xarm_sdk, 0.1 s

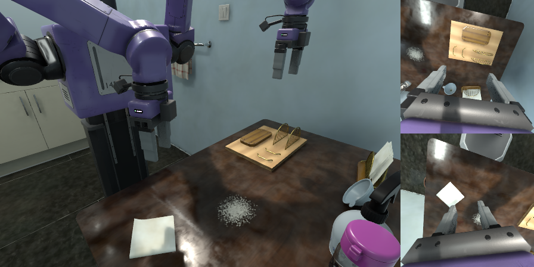R 400 -80 182, -1 0 -100, -46 89 1, 49. L 458 367 298, 0 0 -100, 0 100 0, 94. Base. Camera 757 -278 419, -66 60 -45, 68 73 -1
right.set_servo_cartesian([400.2, -80.3, 182.2, 179.7, -0.2, -152.8])
right.set_gripper_position(444)
left.set_servo_cartesian([457.9, 367.1, 298.4, -180.0, 0.0, 180.0])
left.set_gripper_position(850)
base.move(0.0, 0.0, 0.0)

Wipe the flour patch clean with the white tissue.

right.set_servo_cartesian([418.5, -105.2, 160.1, 180.0, -0.1, -141.8])
right.set_gripper_position(354)
left.set_servo_cartesian([457.9, 367.2, 298.5, -180.0, 0.0, 180.0])
